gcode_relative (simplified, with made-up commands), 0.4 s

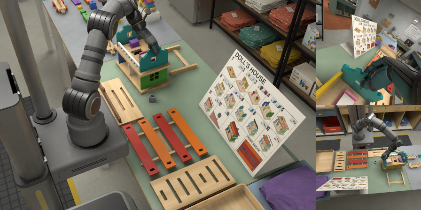R 450 264 210, 22 4 -97, 12 -99 -2, 17, tips 13 25 105, 20 54 105, 6 54 105. Base. Camera -86 -856 1103, 32 64 -70, 90 -44 0

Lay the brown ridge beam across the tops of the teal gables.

G91 G1 X-7.7 Y-0.7 Z35.1 A-0.1 B0.0 C8.9 S16.6
